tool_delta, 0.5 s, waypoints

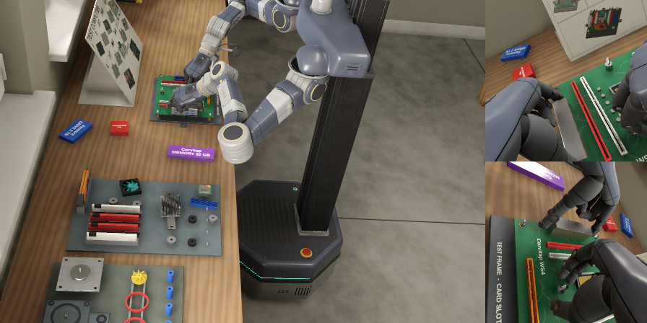R -22 1248 1772, -3 100 1, -53 -1 -85, 27, tips 15 25 125, 23 67 125, 6 67 125, -10 40 62, -21 39 57. L -62 1244 1664, -4 96 27, 100 3 5, 71, tips 15 13 123, 15 -105 124, 6 -43 73, -10 -40 62, -21 -39 57. Base. Camera 1293, 7 66 75, 99 -11 0

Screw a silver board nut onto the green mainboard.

R500500500500500500499t500501500i500500500m500500500r500500504l501500503 L499499500500500500501t500500500i500498499m500500501r500500504l500500502 B500500500
